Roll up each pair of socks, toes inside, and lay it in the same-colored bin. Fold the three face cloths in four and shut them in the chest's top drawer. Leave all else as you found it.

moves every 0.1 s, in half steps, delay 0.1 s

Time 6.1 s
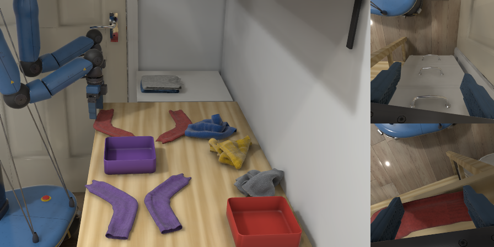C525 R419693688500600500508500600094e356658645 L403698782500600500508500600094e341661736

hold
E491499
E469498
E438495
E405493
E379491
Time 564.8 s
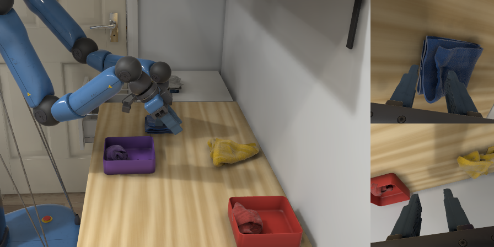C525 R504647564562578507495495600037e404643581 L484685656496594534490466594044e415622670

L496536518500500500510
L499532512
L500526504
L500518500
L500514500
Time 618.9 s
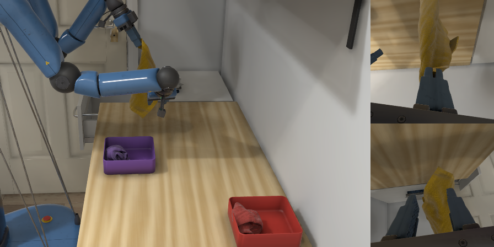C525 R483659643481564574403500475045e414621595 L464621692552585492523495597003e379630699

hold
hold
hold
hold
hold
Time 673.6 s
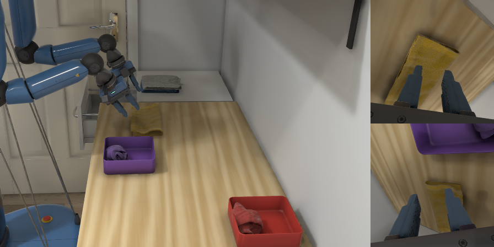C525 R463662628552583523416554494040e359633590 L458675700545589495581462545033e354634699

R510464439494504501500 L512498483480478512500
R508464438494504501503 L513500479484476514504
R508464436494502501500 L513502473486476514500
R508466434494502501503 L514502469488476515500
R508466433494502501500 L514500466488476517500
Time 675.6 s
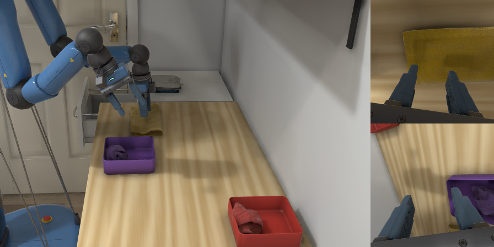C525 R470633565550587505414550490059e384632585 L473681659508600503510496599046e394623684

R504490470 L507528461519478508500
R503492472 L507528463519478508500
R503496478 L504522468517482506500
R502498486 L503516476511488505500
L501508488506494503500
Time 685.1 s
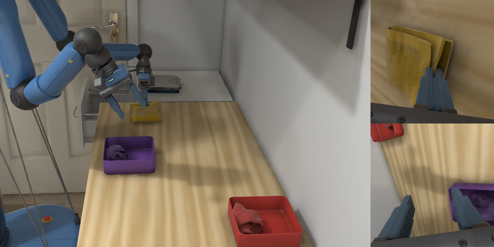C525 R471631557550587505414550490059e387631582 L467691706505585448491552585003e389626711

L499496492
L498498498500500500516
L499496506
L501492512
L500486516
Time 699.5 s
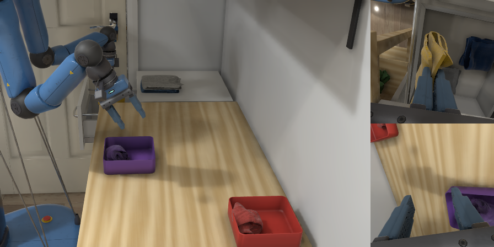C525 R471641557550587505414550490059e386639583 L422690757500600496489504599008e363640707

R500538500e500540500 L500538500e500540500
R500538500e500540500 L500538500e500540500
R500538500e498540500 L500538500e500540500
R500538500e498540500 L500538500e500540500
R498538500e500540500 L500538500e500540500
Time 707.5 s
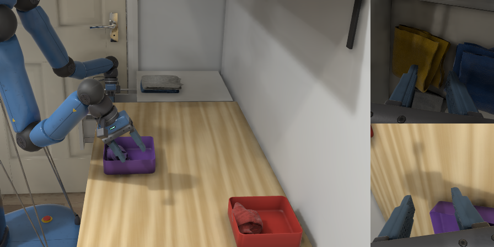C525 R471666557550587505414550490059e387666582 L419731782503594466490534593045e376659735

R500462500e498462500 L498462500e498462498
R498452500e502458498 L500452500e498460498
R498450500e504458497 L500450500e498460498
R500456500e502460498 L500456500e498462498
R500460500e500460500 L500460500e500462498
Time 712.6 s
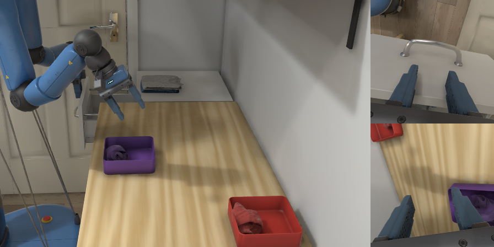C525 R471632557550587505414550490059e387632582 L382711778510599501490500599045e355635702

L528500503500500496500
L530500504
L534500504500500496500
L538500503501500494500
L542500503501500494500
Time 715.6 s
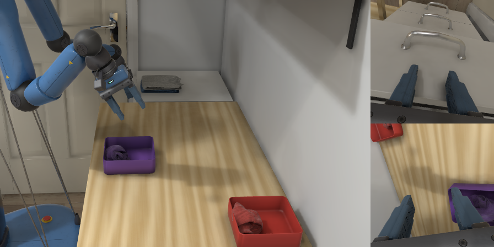C525 R471632558550587505414550490059e387632582 L444712784533594503490500599045e376629725

L520498502502500496500
L516498502
L514498502500500496500
L512498503
L506498503
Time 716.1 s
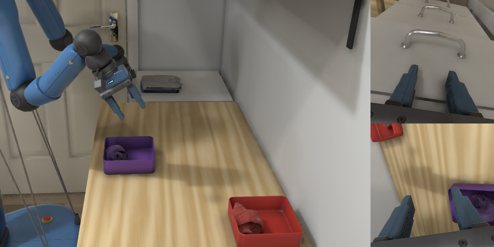C525 R471632557550587505414550490059e387632582 L449711785535593504490500599045e379627727

L502500498
hold
L500500500
hold
hold
R500500500500500500503 L486494498500500500503
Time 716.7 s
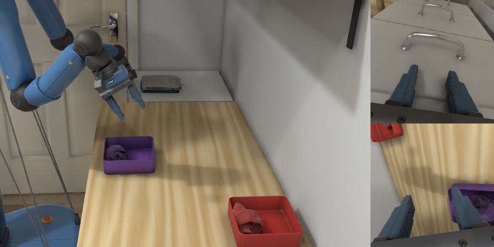C525 R471632557550587505414550490059e387632582 L449712785536593504490500599045e379627727

R500500500500500500508 L472486497500500500511
L457478493
R498498500500500500513 L449472492500500500511
L447468491
R500498500500500498505 L451464492500500502507
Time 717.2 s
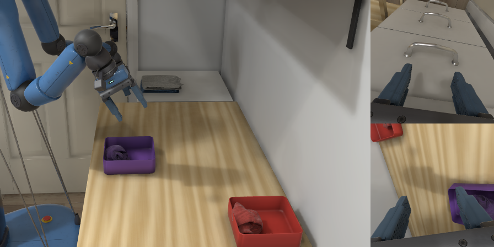C525 R471632557550587505414550490072e387632582 L438705783536593504490500599063e370632719

L453462490
R500500500500500500505 L455462488500500502507
L457458489500500504500
R500500498500500500505 L457454489500500504507
L460452485
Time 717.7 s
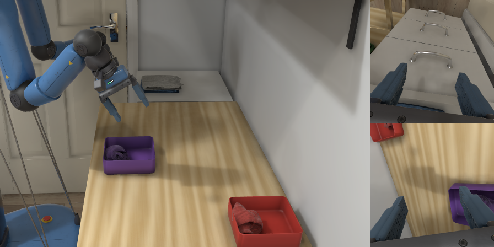C525 R471632557550586505414551490087e387632583 L425693780533594504489499599084e362634711

R500500500500500500504 L462452483500500502507
L464448483500500504500
R500500500500500500503 L468448484498500504503
L475456487
L485468492500500502500
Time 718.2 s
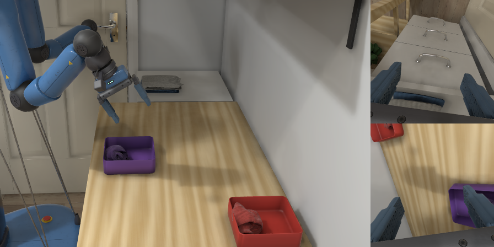C525 R471632557550586505414551490094e387632583 L416680776531595504489500599094e358635705

L493484495
hold
L500500500
hold
hold
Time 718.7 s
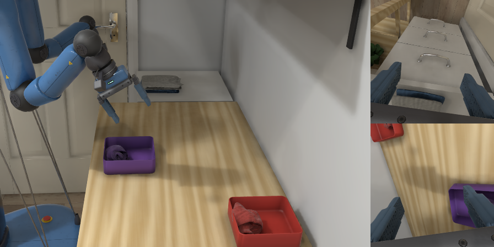C525 R471632557550586505414551490094e387632582 L415678775530595504489500599094e358635705

hold
hold
hold
hold
hold
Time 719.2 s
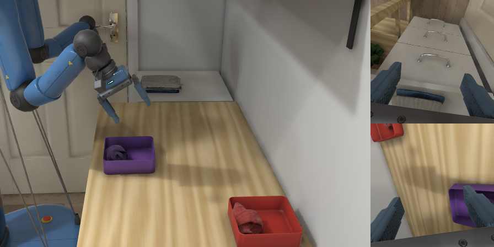C525 R471632557550586505414551490094e387632582 L415678775530595504489500599094e358635705

done
